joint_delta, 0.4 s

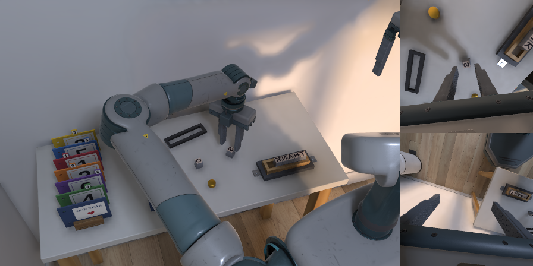R joints -7 123 24 110 -54 91 -151, 441 -450 312, 0 0 -100, 0 100 0, 128. L joints 103 14 -105 99 -79 77 23, 568 -7 62, 0 0 -100, -85 -52 0, 41. Torso joints 592. Base. Camera -157 427 1083, 60 -27 -76, -43 -90 -1

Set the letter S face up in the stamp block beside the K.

R499501500500500500500500 L488498492502485492506500 B500500500
